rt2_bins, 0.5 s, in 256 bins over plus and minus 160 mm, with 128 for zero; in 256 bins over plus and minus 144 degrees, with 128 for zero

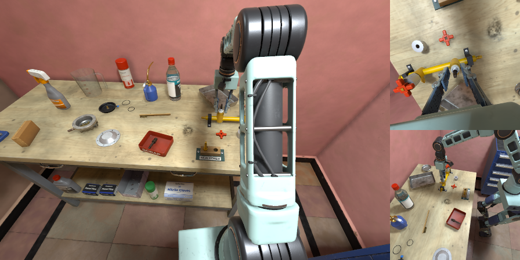R 592 -58 98, 0 0 -100, 17 99 0, 34. Camera 0 128 589, 68 -6 -73, -9 -100 0

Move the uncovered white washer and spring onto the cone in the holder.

0 128 128 128 128 128 128 214
